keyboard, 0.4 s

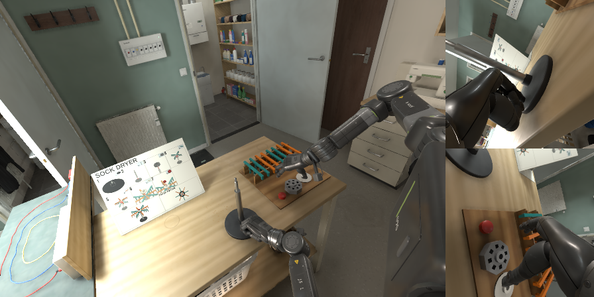R 216 657 686, 9 94 33, -95 -1 30, 96, tips 16 -12 123, 24 106 124, 6 106 126, -10 40 66, -22 39 59. L -16 738 479, -65 74 18, 37 52 -77, 0, tips 21 -44 80, 17 -51 125, 6 -43 75, -10 -40 66, -22 -38 60. Base. Camera 758, -8 56 82, 99 15 0

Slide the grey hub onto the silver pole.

R> d9 f37 w6 q2 l1
